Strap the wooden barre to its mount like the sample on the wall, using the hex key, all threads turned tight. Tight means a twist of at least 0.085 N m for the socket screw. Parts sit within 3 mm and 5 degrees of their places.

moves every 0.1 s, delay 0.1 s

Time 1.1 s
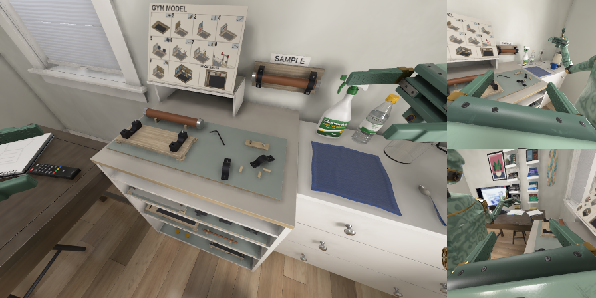C545 R550532301400507505503485599110e611588258 L422550292585507552552507415110e384598215 E501546

hold
B501503499
B503510497
L499500500 B507519494
B510528492
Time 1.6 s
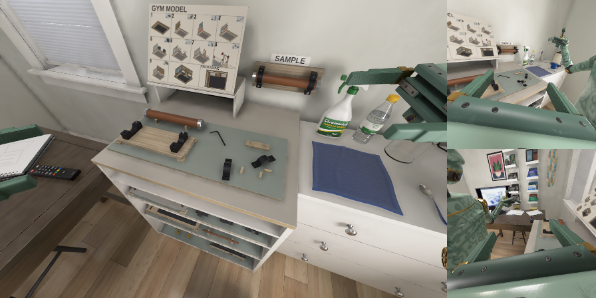C545 R550532301400507505503485599110e611588258 L422550292585507552552508415110e385598214 E501546

B513537489
B516544486
B518550484
R499499500 B520555483
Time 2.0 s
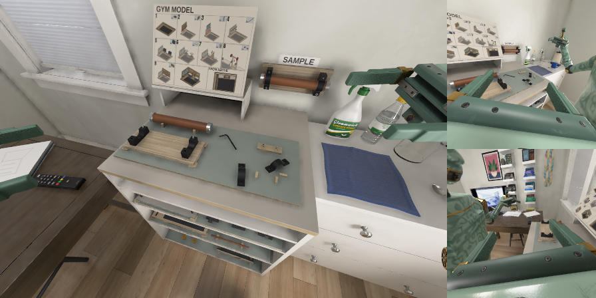C545 R550532301400507505503485599110e613588258 L422550292585507552552507415110e387599213 E501546

L499500500 B521560482
B522563481
B523563481
B523562481
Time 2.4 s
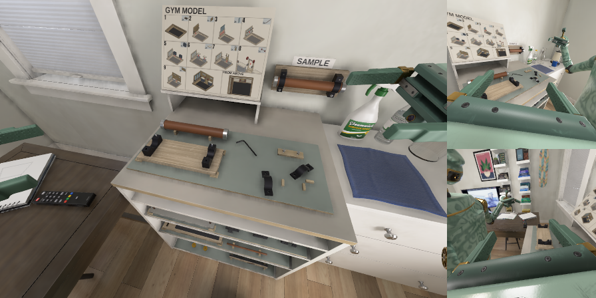C545 R550532301400507505503485599110e614588258 L422550292585507552552507415110e388598213 E501546

B522561481
B520557482
B518553484
B517547486
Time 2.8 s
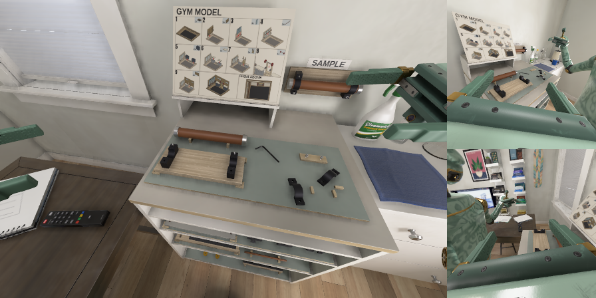C545 R550532301400507505503485599110e614588258 L422550292585507552552507415110e387598213 E501546

B514539488
B511531490
B508523493
B505514496
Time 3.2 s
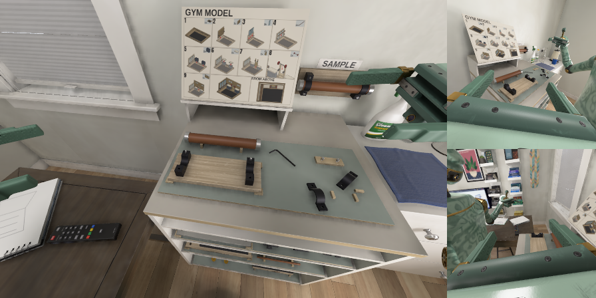C545 R550532301400507505503485599110e612588258 L422550292585507552552507415110e386598214 E501546

hold
hold
hold
hold
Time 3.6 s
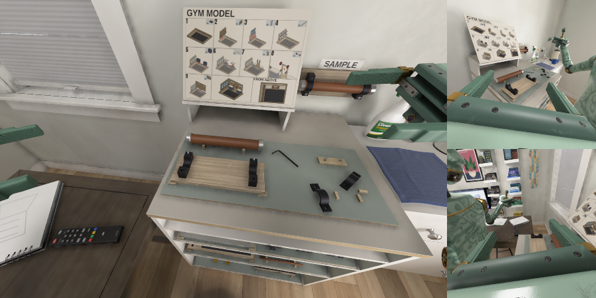C545 R550532301400507504503485599110e610588258 L422550292585507552552507415110e384598215 E501546

hold
hold
hold
E496501
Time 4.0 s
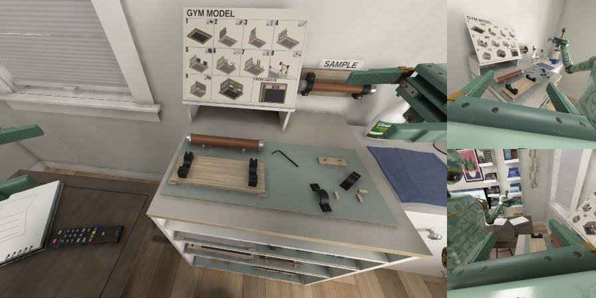C545 R550532301400507505503485599110e611588258 L422550292585507552552507415110e384598215 E501546

E477504
E449509
E426512
E422513
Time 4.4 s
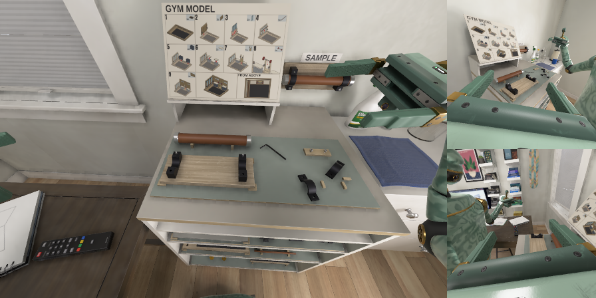C547 R540531307401507492491485598110e606588272 L415549282578507563562507422110e387598201 E494547

E442510
hold
hold
hold
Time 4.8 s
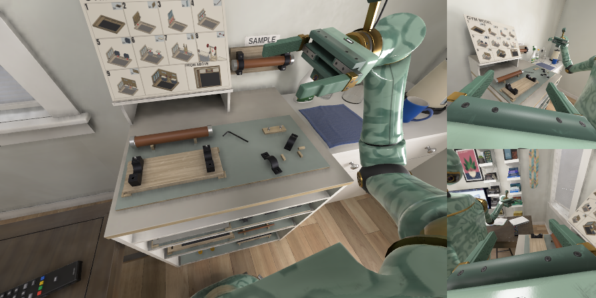C549 R520530316405507469468485594110e592587297 L404549262561507579579507439110e396597176 E480549

hold
hold
hold
R497502505498503499500 L499507509498501504497
R494505512496507497495 L497514519497502508492
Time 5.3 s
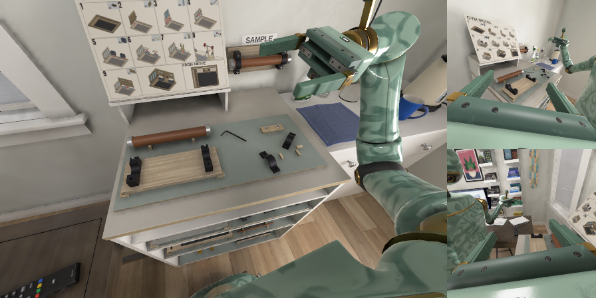C549 R519530316405507468468486594110e592587298 L404549262560508580579508439110e397597175 E480549

R491508519494511496500 L496521529495502511500
R490509522492514495497 L495526536493503514495
R491511524492515495500 L495529541493504516500
R492513525492515495496 L497529543493503516495
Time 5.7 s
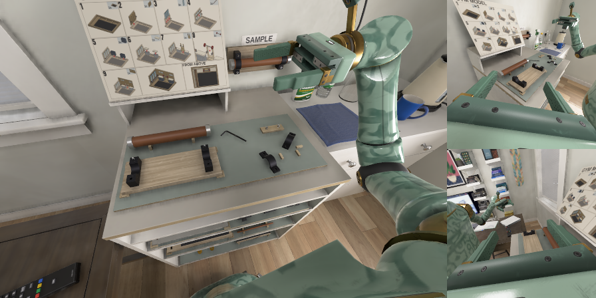C549 R515534325402511484484497599102e593587298 L402559275561525575574516434097e387590178 E480549

R494514525491515494500 L500528545493503516500
R496514524491515494497e502501498 L503526545493503516495e472470534
R498515524492516495500 L506524545493502515500e478476541
R499516524492516495496 L510522545494502514495e486486548
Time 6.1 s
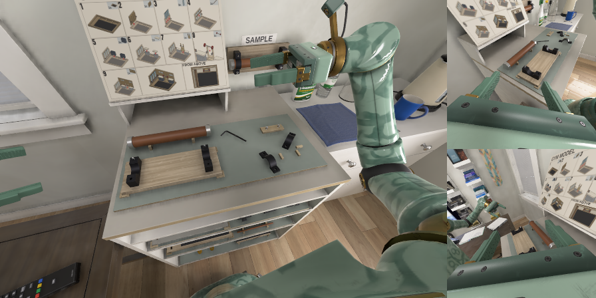C549 R513540336402519505507511599095e594586297 L403571295557547568565525428087e374577190 E480549

R501516523492515494500 L514520544494502514500e495495554
R502517521491515494497 L518518543494502514496e502500557
R504518520491515495500 L522517542494503515500
R506519519492515495497 L526517540494503515495
